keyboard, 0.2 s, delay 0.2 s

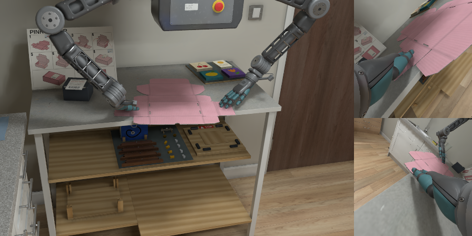R 336 848 1720, -2 100 -2, -86 -3 -51, 31, tips 56 104 74, 27 144 96, 4 156 99, -17 145 97. L -193 849 1526, 0 100 4, -12 4 -99, 31, tips 56 -104 74, 27 -144 96, 4 -156 99, -18 -145 97. Base. Camera 1732, 2 47 88, 100 -4 0

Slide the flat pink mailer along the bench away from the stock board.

R> d11 w6 q2 x15 L> d20 f1 s14 q2 x15 middle 0 1 0
